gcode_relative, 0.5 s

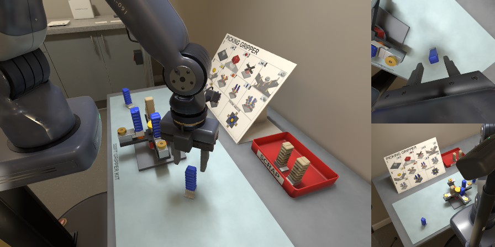R 387 -193 124, 1 0 -100, 78 -63 0, 54. Base. Camera 293 -478 466, 23 76 -61, 95 -31 -3

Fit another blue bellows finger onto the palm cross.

G91 G1 X0.6 Y-0.8 Z-21.3 A0.0 B0.0 C-2.5 S53.9
